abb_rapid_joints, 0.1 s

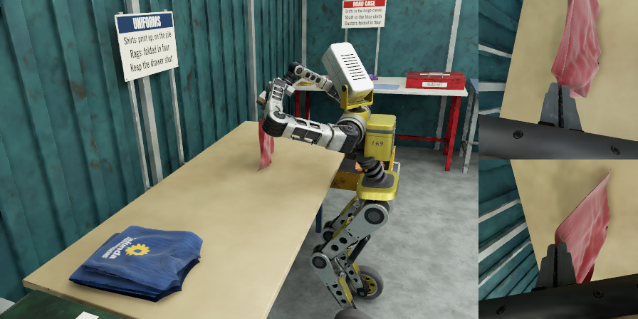R joints 105 56 -71 103 95 -83 122, 499 -207 1129, 51 32 -80, -79 -19 -58, 2. L joints 111 36 -79 108 90 -77 -19, 466 40 1119, 50 -36 -79, -85 -1 -53, 2. Torso joints 349. Base. Camera -182 1711 1620, 40 -84 -37, -91 -41 -5
T_ROB_R: MoveAbsJ [104.8,56.4,-71.0,102.6,94.9,-83.0,122.4], vmax, fine, tool0;
T_ROB_R: g_MoveTo 1.8;
T_ROB_L: MoveAbsJ [111.2,35.7,-79.2,108.0,89.5,-76.7,-18.8], vmax, fine, tool0;
T_ROB_L: g_MoveTo 2.4;
Set_torso [348.7];
Set_base [0.0,0.0,0.0];

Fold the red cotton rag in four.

T_ROB_R: MoveAbsJ [105.9,54.1,-70.3,103.2,94.6,-83.0,128.6], vmax, fine, tool0;
T_ROB_R: g_MoveTo 0.0;
T_ROB_L: MoveAbsJ [111.5,39.1,-77.7,107.3,90.6,-77.4,-23.1], vmax, fine, tool0;
Set_base [-0.1,0.0,0.0];
